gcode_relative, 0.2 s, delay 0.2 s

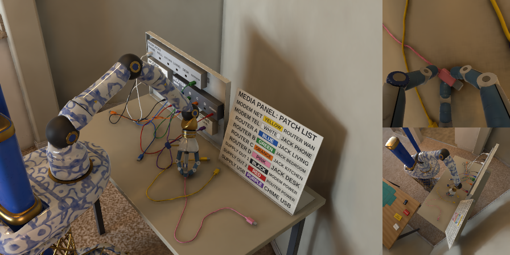R 442 -230 803, -42 -26 -87, 74 45 -50, 20, tips 0 -23 147, 15 7 146, -13 6 144. Base. Camera -569 -1078 2030, 62 50 -60, 63 -78 0

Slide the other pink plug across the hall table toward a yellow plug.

G91 G1 X0.0 Y0.0 Z0.0 A0.0 B0.0 C0.0 S28.9
M100 (index) 12.4 4.7 1.5
M100 (middle) -10.4 4.1 0.9
